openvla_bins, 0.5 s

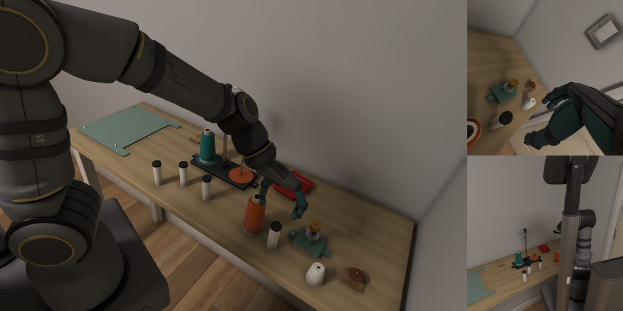R 95 106 551, -7 84 53, 92 26 -30, 56, tips 13 5 105, 18 74 106, 3 74 106. Camera 569, 6 -81 -58

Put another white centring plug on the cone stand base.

183 194 132 135 153 145 179 128 128 128 128 128 128 128 128 128
